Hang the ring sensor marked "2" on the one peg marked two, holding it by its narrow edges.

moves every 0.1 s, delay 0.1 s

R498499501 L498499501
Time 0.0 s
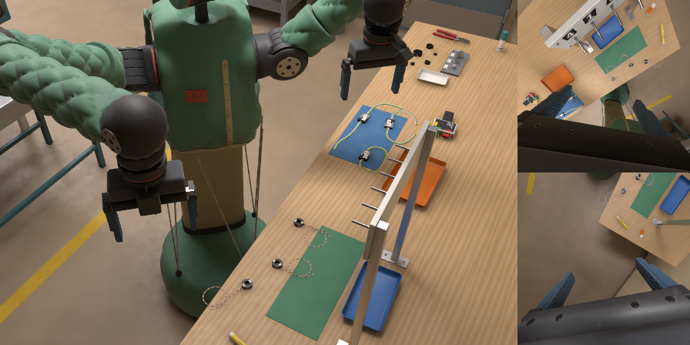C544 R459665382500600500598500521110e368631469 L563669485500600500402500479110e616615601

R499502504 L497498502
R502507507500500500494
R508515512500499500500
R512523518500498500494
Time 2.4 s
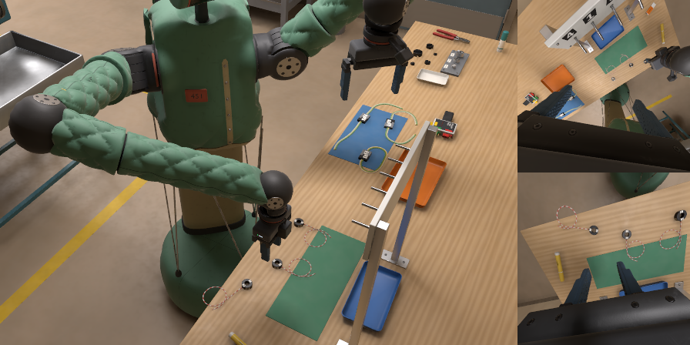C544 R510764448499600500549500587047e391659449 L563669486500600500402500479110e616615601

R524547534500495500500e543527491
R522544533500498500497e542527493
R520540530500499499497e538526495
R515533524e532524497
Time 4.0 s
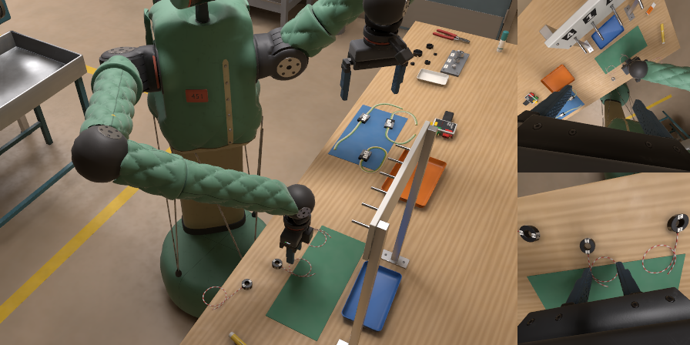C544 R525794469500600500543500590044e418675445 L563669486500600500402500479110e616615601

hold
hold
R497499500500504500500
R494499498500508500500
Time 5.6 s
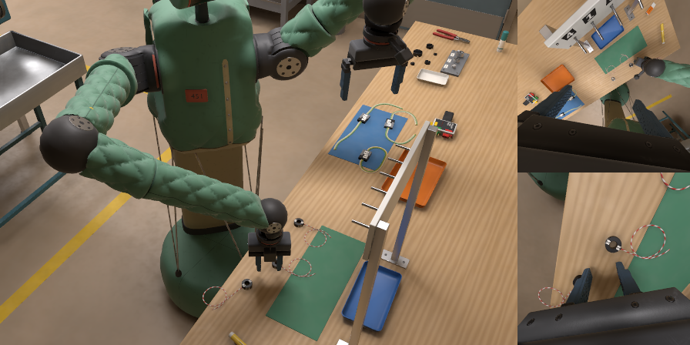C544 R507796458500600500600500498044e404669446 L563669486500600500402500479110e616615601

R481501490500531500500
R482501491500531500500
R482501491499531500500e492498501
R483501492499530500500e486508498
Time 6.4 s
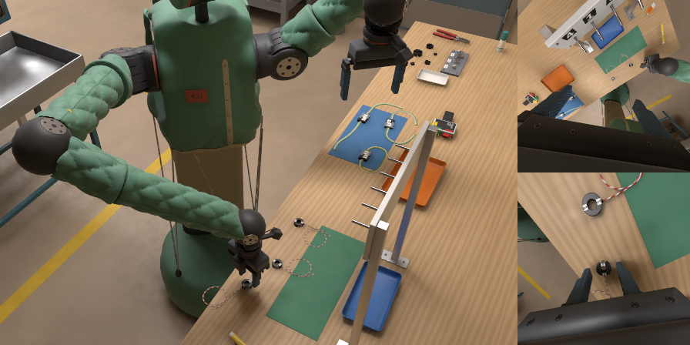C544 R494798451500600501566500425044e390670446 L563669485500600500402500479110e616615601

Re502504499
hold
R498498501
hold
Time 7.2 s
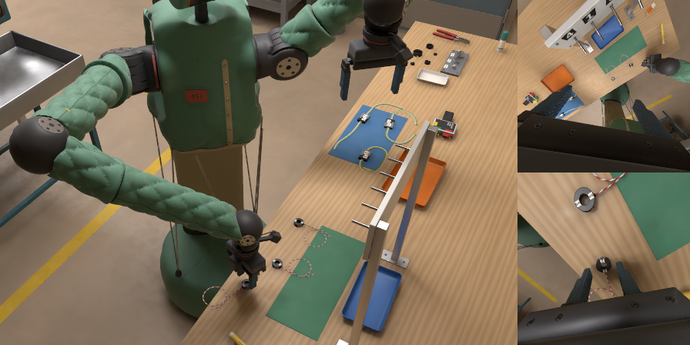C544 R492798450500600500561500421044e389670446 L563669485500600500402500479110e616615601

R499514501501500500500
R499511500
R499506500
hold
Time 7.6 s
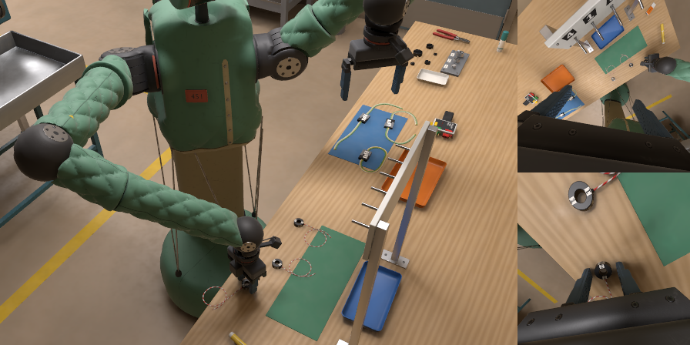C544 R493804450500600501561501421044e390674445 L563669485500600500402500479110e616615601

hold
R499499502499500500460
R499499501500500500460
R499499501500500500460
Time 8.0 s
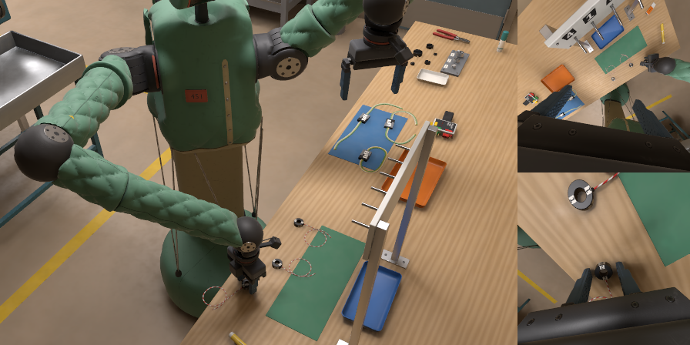C544 R493804450500600500562500421044e391674445 L563669486500600500402500479110e616615601

hold
R499499501500500500490
R499498501500500500490
R499498501500500500490
hold
R499499500
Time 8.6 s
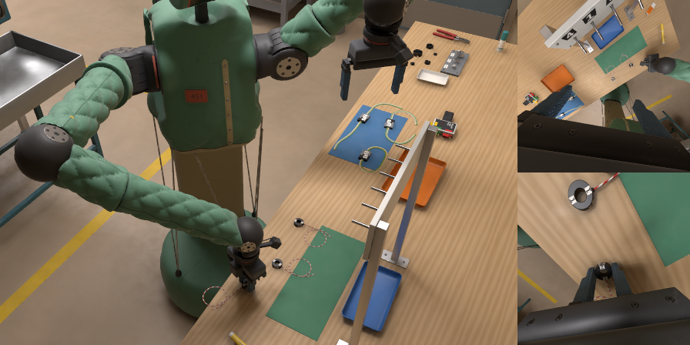C544 R493804450499600501561501421029e391674445 L563669486500600500402500479110e616615601

hold
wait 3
R499491501
R499483501
R499470501499501499500
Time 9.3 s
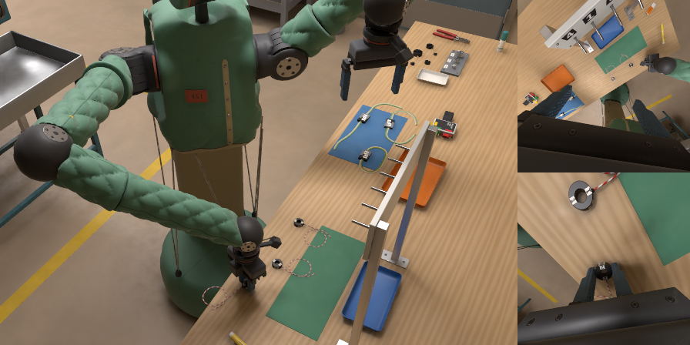C544 R493801450500600500561501421029e390672445 L563669485500600500402500479110e616615601

R500461501498503497500e489479507
R502451499496509491500e477474510
R504447498493515484500e467475513
R506446495492518479500e460479514
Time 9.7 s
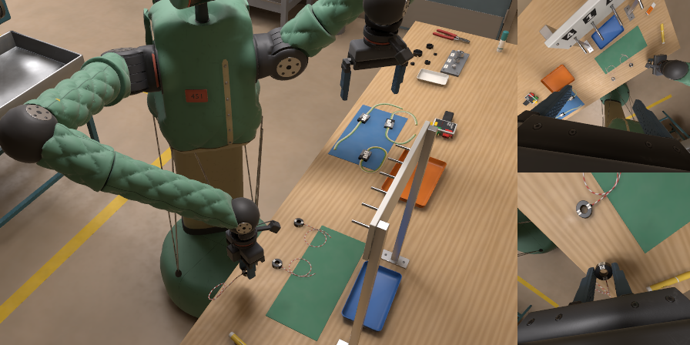C544 R493785450508600495554492416029e384664448 L563669486500600500402500479110e616615601

R508448495492518477500e461486513
R510447493494517476500e461493511
R512448493495517475500e463501509
R514448491496516474500e465511506
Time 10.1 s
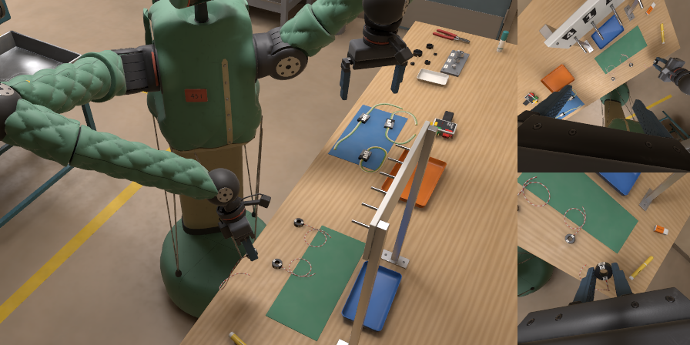C544 R497764447536591480525470408029e367656455 L563669486500600500402500479110e616615601

R515448491497516474500e467519503
R517448490498515473500e470528499
R519450488499513472500e476535496
R521451486500512471500e481544492
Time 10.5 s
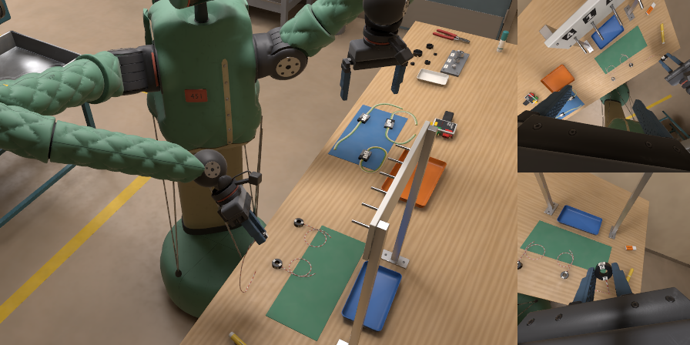C544 R504742443560571465490463408029e353661457 L563669486500600500402500479110e616615601

R523451486501511471500e488551489
R525452485502510470500e495559486
R526454483502509470500e502562485
R528455482502507469500e510568484
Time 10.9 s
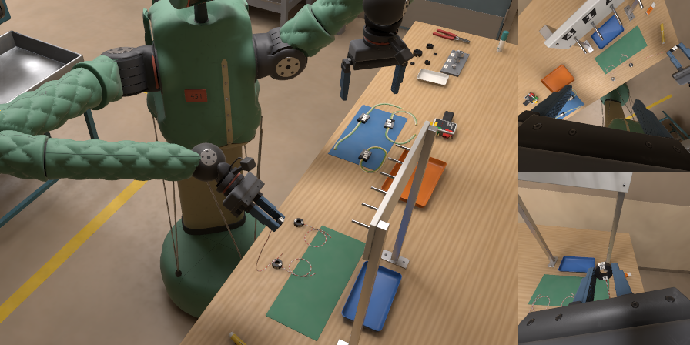C544 R516720436579540454460476411029e347685453 L563669485500600500402500479110e616615601

R528458483503505470500e517570485
R523467486502503477500
R516479489500502485500
R514483492499501489500
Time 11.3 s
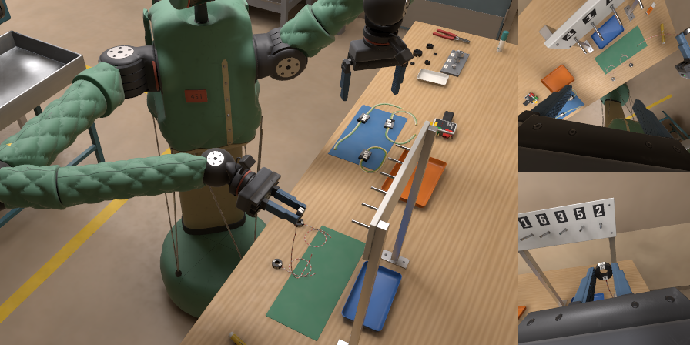C544 R525707429586514450451493413029e353706448 L563669485500600500402500479110e616615601

R513485493500501490500e520552495
R514485494500500490500e526572496 Le499498492
R517485489500501492500e531565497
R523486485499501494500e534537495
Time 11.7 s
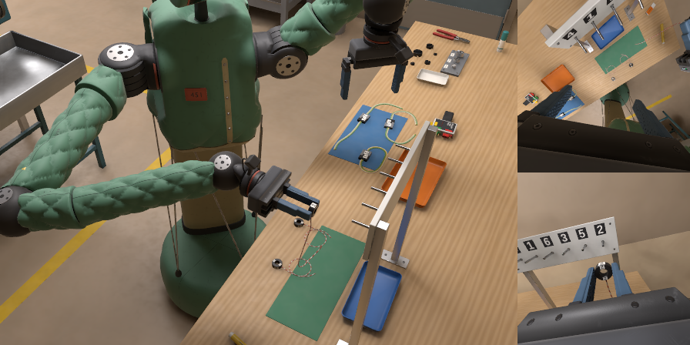C544 R531701426587504450450499413029e359721447 L563670486500600500402500479110e616614601

R524485486e533519495
R519492491e527520497
R510494495e518517499
Re508510500
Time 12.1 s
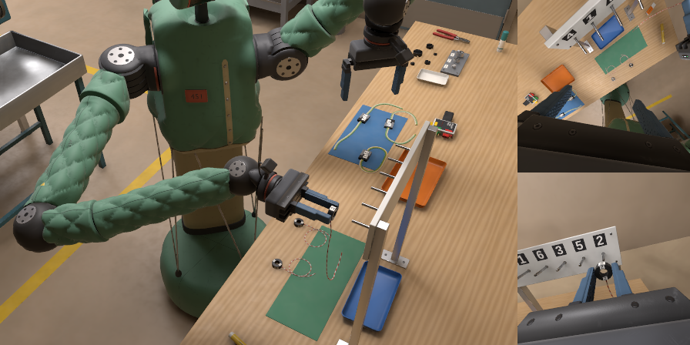C544 R540697420586501450450500414029e371732445 L563670485500600500402500479110e616615601

hold
hold
hold
hold
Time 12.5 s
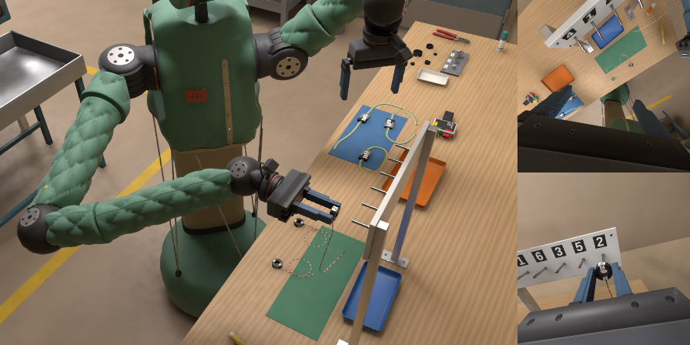C544 R540697420586500450450500414029e373734445 L563669486500600500402500479110e616615601

hold
hold
hold
hold
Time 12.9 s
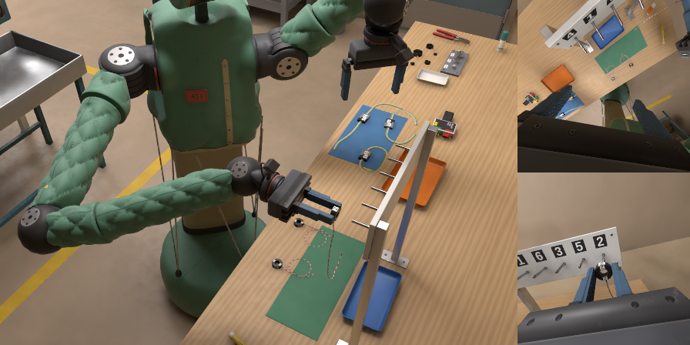C544 R540697420586500450450500414029e373734445 L563669486500600500402500479110e616615601

hold
hold
hold
hold
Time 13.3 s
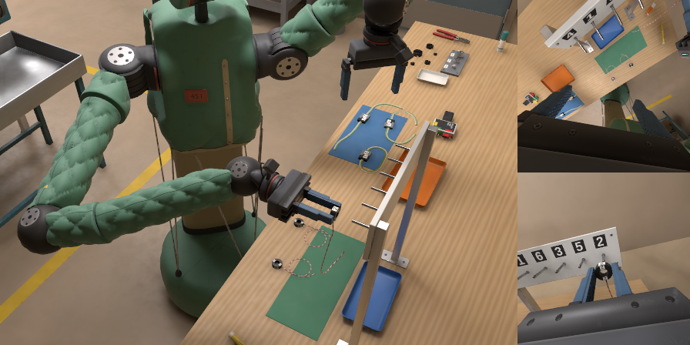C544 R540697420586500450450500414029e373734445 L563669486500600500402500479110e616615601

hold
hold
hold
hold
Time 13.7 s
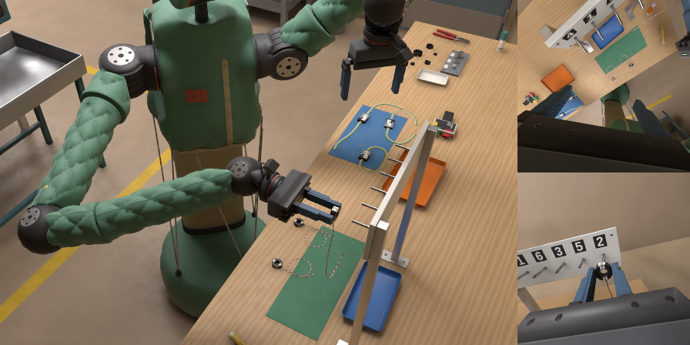C544 R540697420586500450450500414029e373734445 L563669486500600500402500479110e616615601

R502498499
R507498496
R511498494499499500500
R512498494e516509499
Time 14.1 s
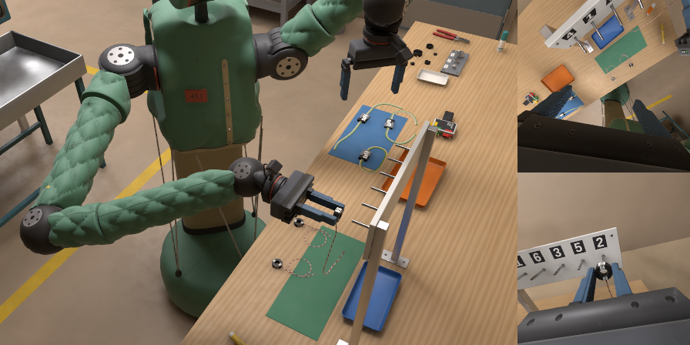C544 R543697418587500450450500413029e376734444 L563669486500600500402500479110e616615601

R510498494e517514500
R509499495e517515501
R509498495500500499500
R509498495
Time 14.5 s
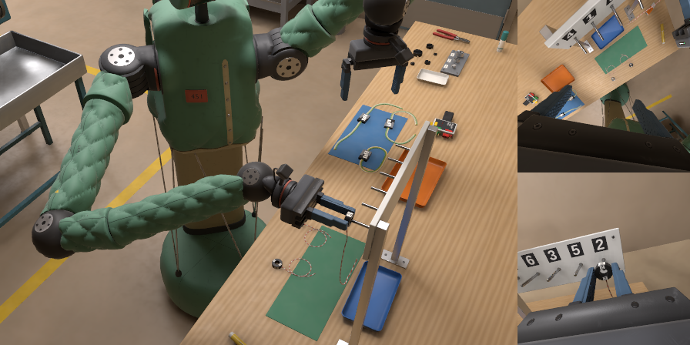C544 R548697415587500450450500413029e382739444 L563669485500600500402500479110e616615601

R509498496
R509498496
R509498495
R508498495
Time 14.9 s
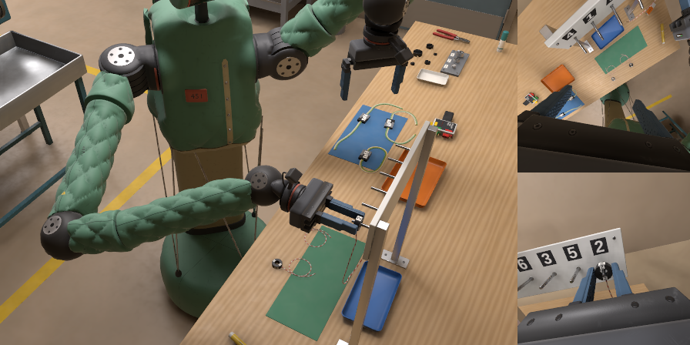C544 R553697413587500450450500413029e386739444 L563669486500600500402500479110e616615601

R507499496
R505501497
R503501499
hold
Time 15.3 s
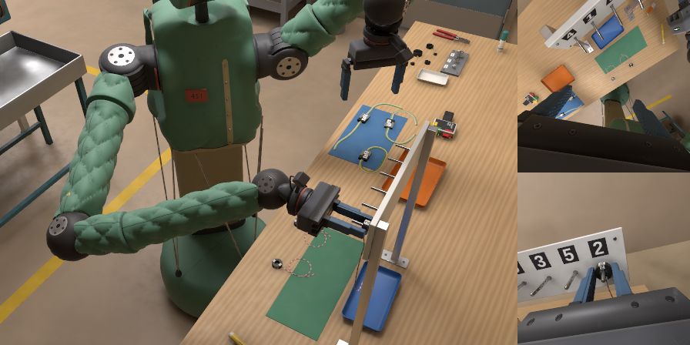C544 R555697411587500450450500413029e389739443 L563669486500600500402500479110e616615601

hold
hold
hold
hold
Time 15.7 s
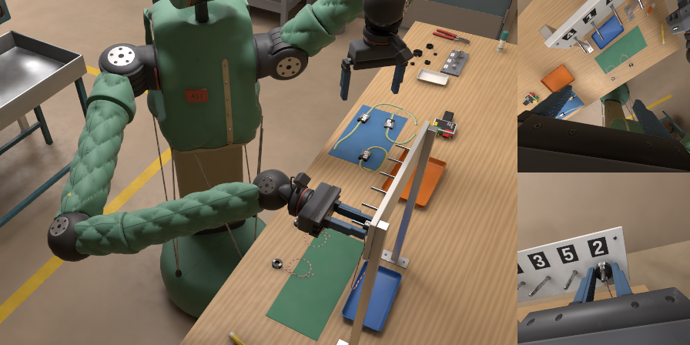C544 R556698411587500450450500413029e389740443 L563669486500600500402500479110e616615601

hold
hold
hold
hold
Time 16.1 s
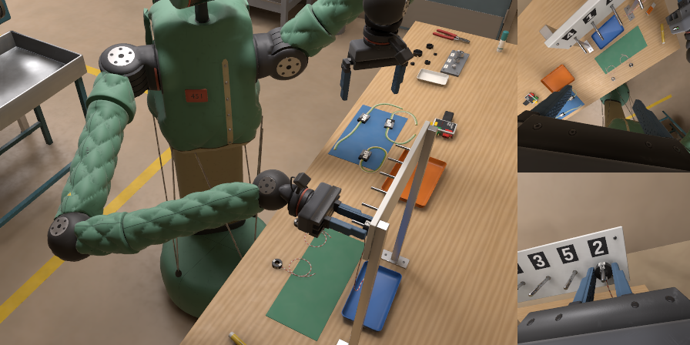C544 R556698411587500450450500413029e389740443 L563669486500600500402500479110e616615601

hold
hold
R498498501500500500517
hold
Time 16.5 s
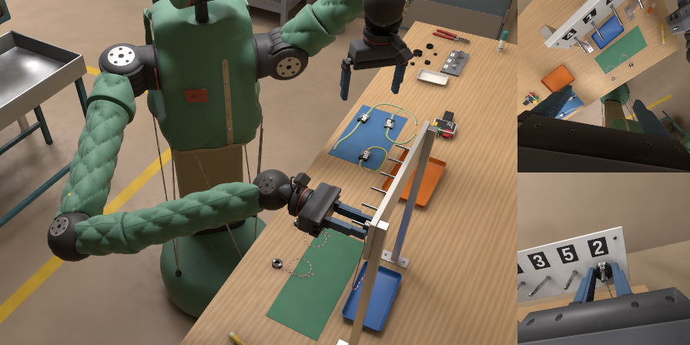C544 R556698411587500450450500413029e389740443 L563669486500600500402500479110e616615601

hold
hold
R497498502
R492498505e495498500
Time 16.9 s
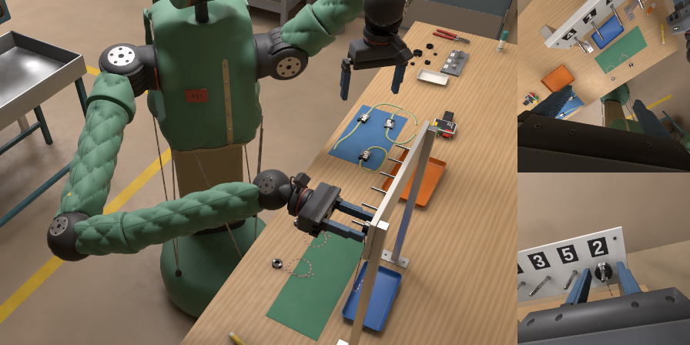C544 R555698411587500450450500413046e389739443 L563669486500600500402500479110e616615601

R485498508
R478498512
R472499516
R465498519e471504505
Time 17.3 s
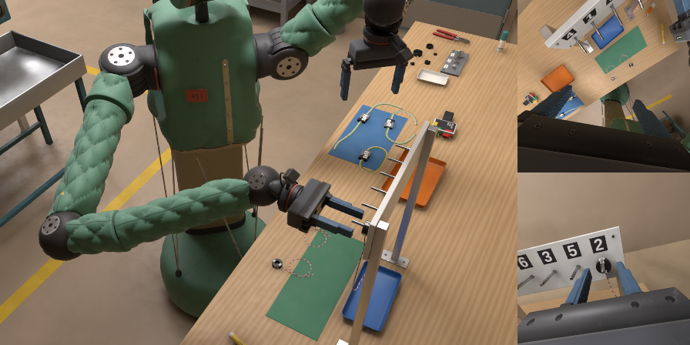C544 R548698416587500450450500413046e381740444 L563669486500600500402500479110e616615601

R461498522e465502506
R462498521e467503507
R466499519e470503507
R475499514e477501505
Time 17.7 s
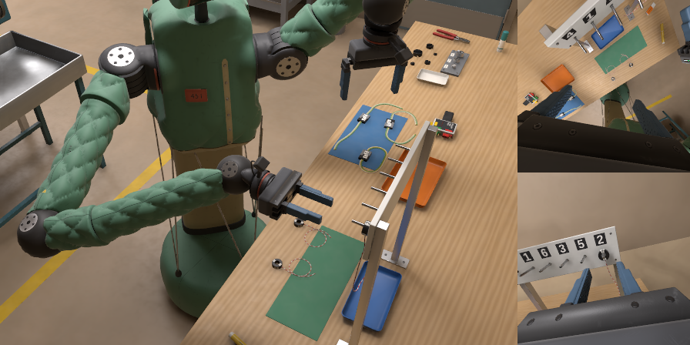C544 R534697423587500450450500413046e370741447 L563669486500600500402500479110e616615601

R484499510
R492499505
hold
hold
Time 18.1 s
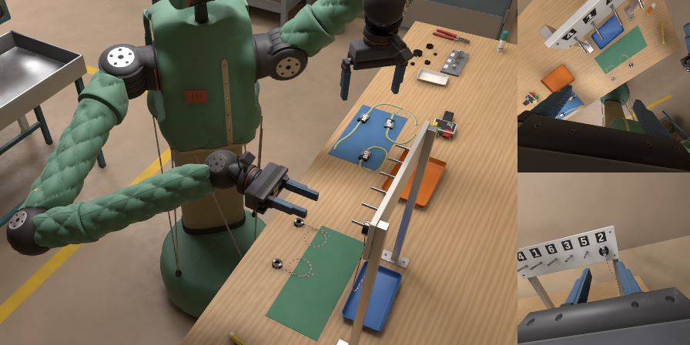C544 R528698427587500450450500413046e363741448 L563669486500600500402500479110e616615601

hold
hold
hold
hold
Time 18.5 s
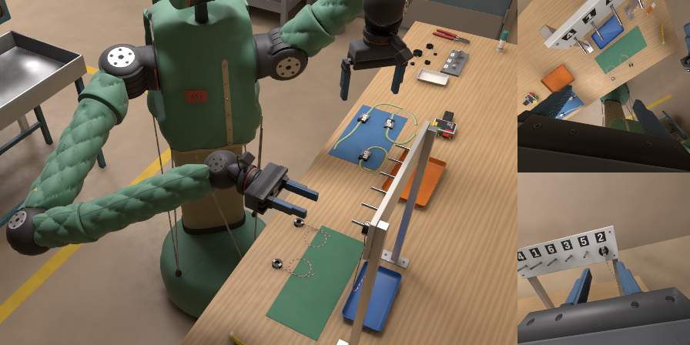C544 R528698427587500450450500413046e363741449 L563669485500600500402500479110e616615601

hold
hold
hold
hold
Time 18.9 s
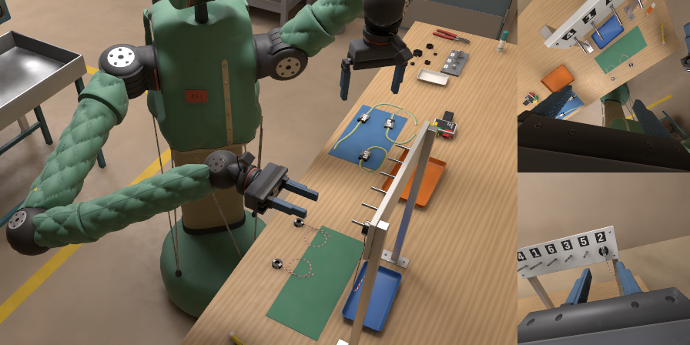C544 R528698427587500450450500413046e363741449 L563669485500600500402500479110e616615601

done
